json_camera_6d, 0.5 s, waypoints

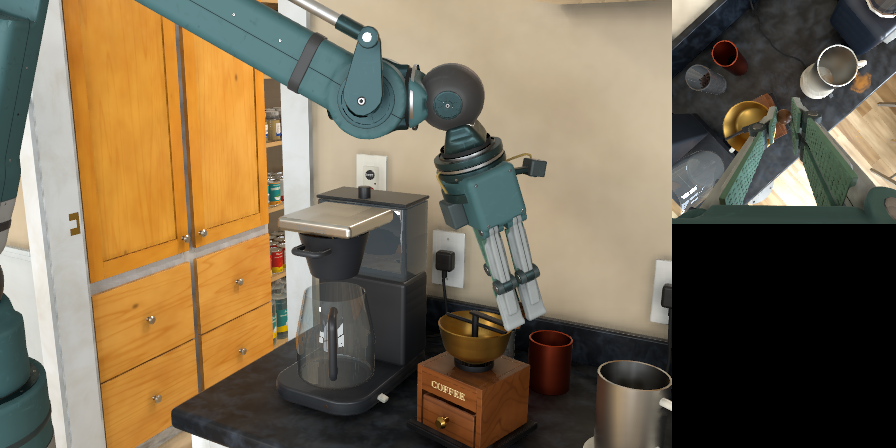R 248 110 986, 34 89 31, 26 23 -94, 24. Camera 577, -1 -97 -24
{"arm": {"position": [0.248, 0.110, 0.986], "rotation": [0.903, -0.403, 0.148, 0.256, 0.229, -0.939], "gripper": 0.024}}

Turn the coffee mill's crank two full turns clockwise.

{"arm": {"position": [0.186, 0.114, 0.973], "rotation": [0.902, -0.405, 0.154, 0.262, 0.227, -0.938], "gripper": 0.020}}
